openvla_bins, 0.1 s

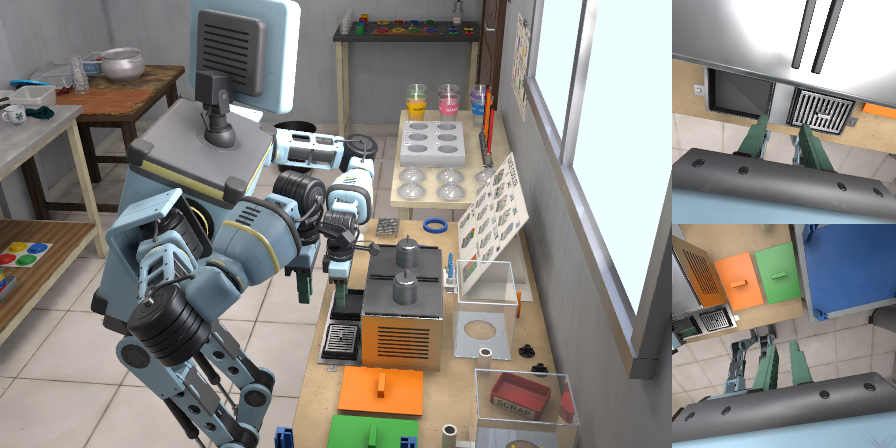R -57 129 1240, 3 87 50, -13 49 -86, 17. L 16 184 1700, 3 87 49, -14 49 -86, 44. Base. Camera 1109, -3 -87 -50

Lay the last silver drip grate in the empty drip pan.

128 128 128 128 128 128 39 130 118 143 128 128 128 102 128 128 128
